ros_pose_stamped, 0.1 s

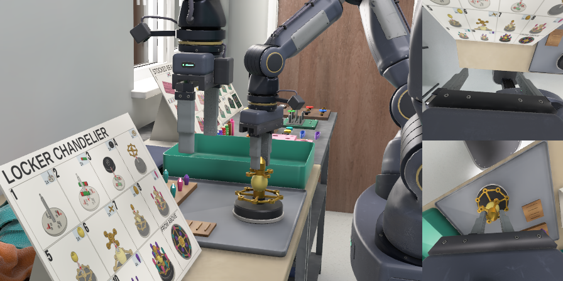R 389 -163 131, 0 0 -100, 35 94 0, 31. L 400 280 281, 0 0 -100, 0 -100 0, 110. Base. Camera 167 1071 461, 26 -94 -22, -96 -27 2
right_pose: {position: {x: 0.3890, y: -0.1632, z: 0.1307}, orientation: {x: -0.180, y: -0.984, z: 0.001, w: 0.000}}
right_gripper: {position: 0.0306}
left_pose: {position: {x: 0.4000, y: 0.2800, z: 0.2808}, orientation: {x: 1.000, y: 0.000, z: -0.001, w: 0.000}}
left_gripper: {position: 0.1100}
base: {forward: 0.0000, left: 0.0000, turn_left: 0.000}

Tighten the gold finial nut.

right_pose: {position: {x: 0.3887, y: -0.1632, z: 0.1302}, orientation: {x: -0.028, y: -1.000, z: 0.000, w: 0.000}}
left_pose: {position: {x: 0.4001, y: 0.2801, z: 0.2807}, orientation: {x: 1.000, y: 0.000, z: -0.001, w: 0.000}}
base: {forward: -0.0001, left: -0.0001, turn_left: 0.000}
